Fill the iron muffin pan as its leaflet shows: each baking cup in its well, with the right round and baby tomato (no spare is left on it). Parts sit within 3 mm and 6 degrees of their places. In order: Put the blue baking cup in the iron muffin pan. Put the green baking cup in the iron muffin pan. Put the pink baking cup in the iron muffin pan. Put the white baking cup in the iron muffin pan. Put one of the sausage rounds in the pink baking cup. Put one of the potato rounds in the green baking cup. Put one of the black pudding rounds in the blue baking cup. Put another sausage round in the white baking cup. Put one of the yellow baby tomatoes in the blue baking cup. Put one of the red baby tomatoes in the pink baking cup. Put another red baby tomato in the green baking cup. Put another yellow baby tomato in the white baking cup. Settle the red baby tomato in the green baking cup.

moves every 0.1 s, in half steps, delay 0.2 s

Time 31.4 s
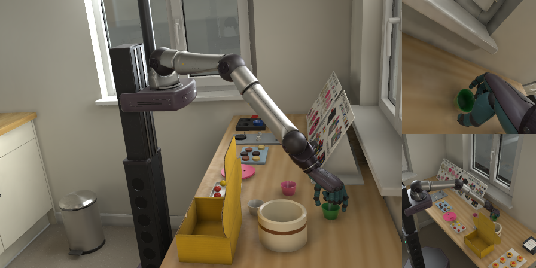C518 R593664540500600500581500442046t515505624i515589626m506544574r490540566l478540559e525555605

hold
hold
Rt500512500i500489500
hold
Rt500504500i500490500
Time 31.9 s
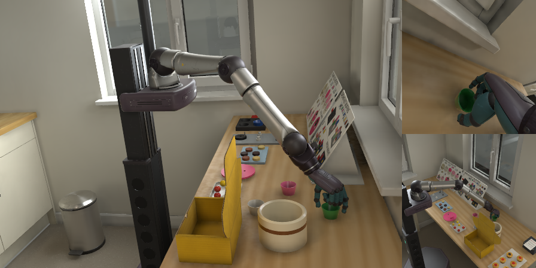C518 R593664540500600500581500442045t515506624i515588626m506544574r490540566l478540559e525556605

Rt501501500i501499500m500500499
Rt501505500i501496500m500500497r500500497l501500498
Ri501498500
R497488500t500509499i501494499m500500497r500500497l501500497
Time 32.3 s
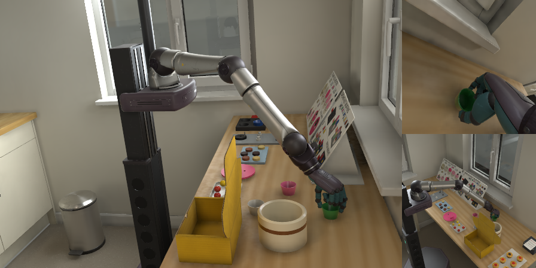C518 R593664540500600500581500442034t515513624i515580626m506544573r490540565l478540559e525556605

R498472503i501493499m500500497r500500497
R497450510500498500500i500492499m500500497l500500498
R493430525500494500500m500500497r500500497l500500498
R490412548500488500500m500500497l500501498
